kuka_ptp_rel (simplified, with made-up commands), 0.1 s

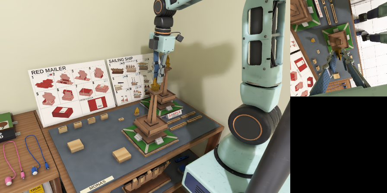R joints -7 10 -10 103 2 67 87, 458 -10 339, -1 0 -100, -100 0 1, 18. Torso joints 424. Base. Camera -141 525 674, 69 -55 -48, -59 -81 8

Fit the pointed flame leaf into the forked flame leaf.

PTP_REL {A1 -0.03, A2 -0.40, A3 0.00, A4 -0.70, A5 -0.10, A6 1.07, A7 0.08}
